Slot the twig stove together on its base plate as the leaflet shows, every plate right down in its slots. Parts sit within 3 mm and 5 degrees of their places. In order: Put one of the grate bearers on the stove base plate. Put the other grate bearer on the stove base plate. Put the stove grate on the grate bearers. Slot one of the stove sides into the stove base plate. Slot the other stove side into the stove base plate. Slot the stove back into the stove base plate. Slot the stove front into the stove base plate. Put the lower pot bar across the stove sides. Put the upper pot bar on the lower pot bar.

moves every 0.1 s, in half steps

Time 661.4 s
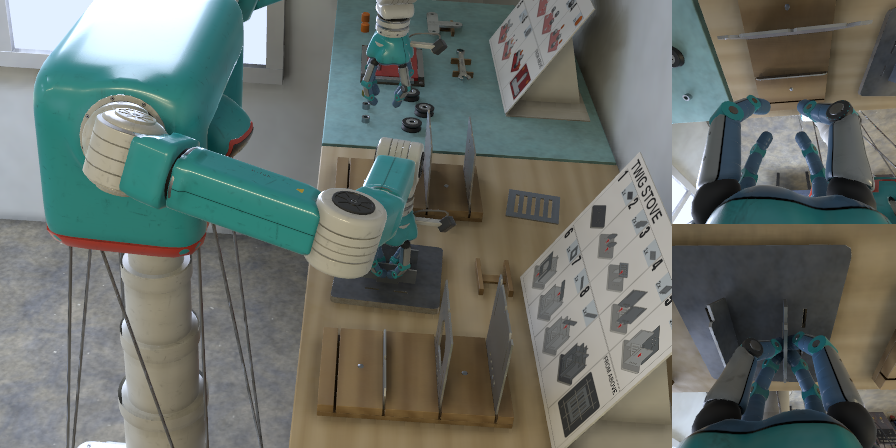C533 R536744593501600502421502439001t500494622i509500622m500509622r494500623e513679524 L534704676499600500561501421043t500528623i529500623m500471623r471500623e506662741

R499506506491500501500t499520485i479498487m497479486r527498478
R498502504t499520485i479498486m497479485r527498477
R497498502497500500500t499520485i479498487m497479486r527498478
Rt499520485i479498486m497479486r527498477 L500498500
R498500501t499520485i479498486m497479486r527498477
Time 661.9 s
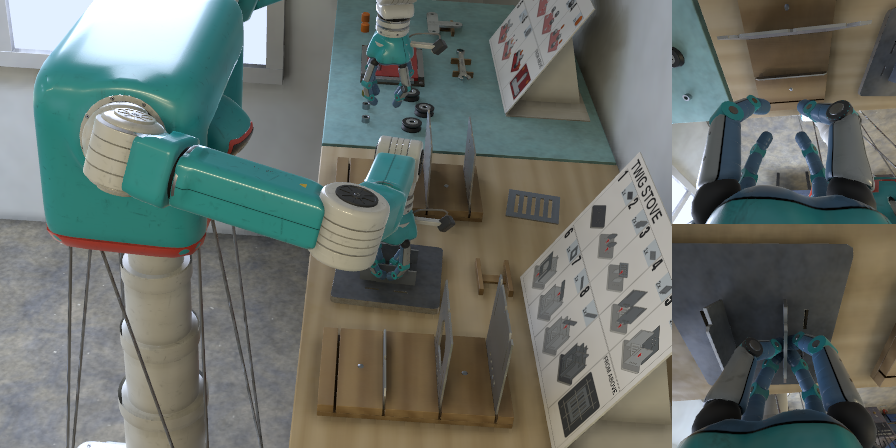C533 R536745594500600497421498439001t500494622i509500622m500509622r494500622e514679528 L534704676499600500561501421043t500528623i529500623m500471623r471500623e506662741

Rt499520485i480498486m497479486r527498477
Rt499520485i480498487m497479486r527498478 Lt500506502i508500502m500495501r491500502
Rt499520485i480498487m497479486r527498478 Lt500519504i526500503m500481503r474500504
Rt499520485i480498487m497479486r527498477 Lt500532503i550500497m500466502r451500496
Rt499520485i480498487m497479486r527498477 Lt500536499i557500486m500463499r444500486
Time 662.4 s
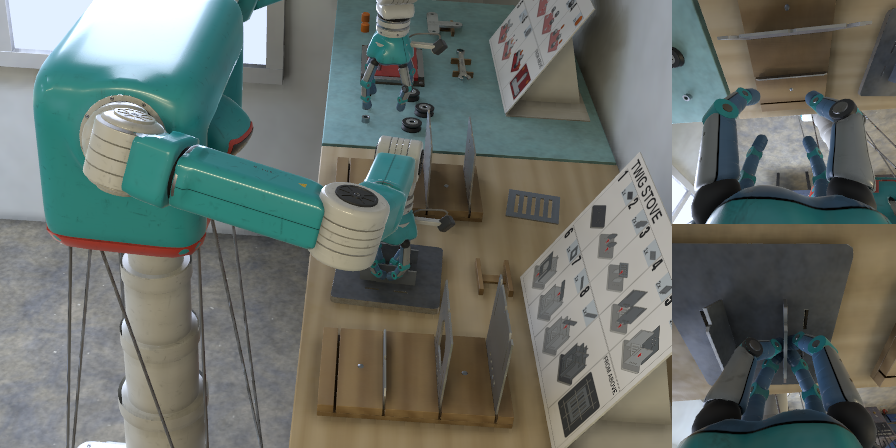C533 R536745594500600497421498439001t500494622i509500622m500509622r494500622e514679528 L534704676499600500561501421076t500546627i551500627m500456627r449500627e506662741

Rt499520485i480498487m497479486r527498477 Lt500526497i544500483m500472497r457500483
Rt499520485i480498487m497479486r527498477 Lt500515496r476500486
Lt500506498
Rr526500477 Li504500496m500498499r495500496
Rt500516488i484500490m500483489r522500483 Lt500497500m500502499
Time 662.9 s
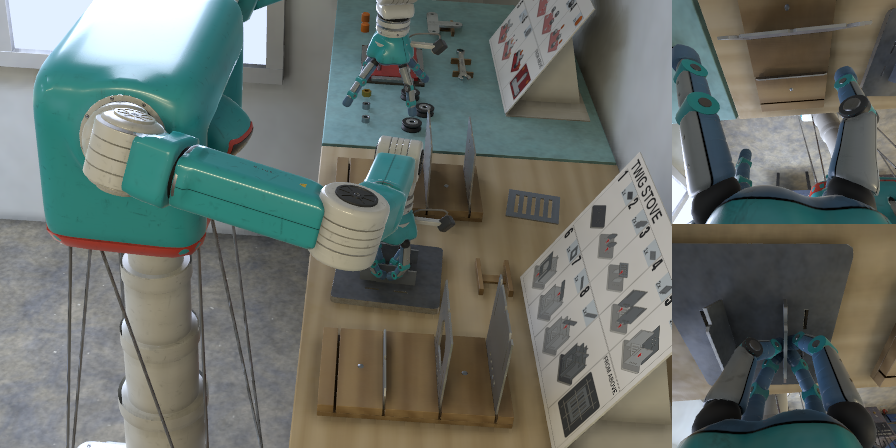C533 R536745594500600497421498439001t500494622i509500622m500509622r494500622e514679528 L534704676499600500561501421126t500573623i595500610m500428624r405500610e506662741

R498498501t500505496i493500497m500493497r508500495 Lt500487500m500511499
R498496501t500498500i501500500m500501500r498500501
Rt500497500i502500500m500502500r496500501 L498496501t500490499m500511499
Rt500496500i503500500m500503500r495500500 Lt500493500m500511500
Rt500496500i504500500m500504500r495500500 Lt500495500m500512500
